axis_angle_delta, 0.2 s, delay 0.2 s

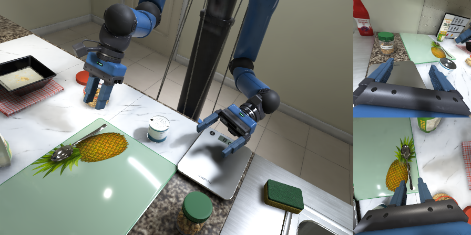R 728 2 110, 43 0 -90, 0 -100 0, 32. L 610 321 86, 88 -36 -30, -38 -93 0, 94. Camera 1090 381 549, -70 -26 -66, -50 84 19

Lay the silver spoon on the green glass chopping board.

right position: -1.8 -0.6 2.4; rotation: -0.48 0.88 0.00 0.3
left position: 0.0 0.0 0.0
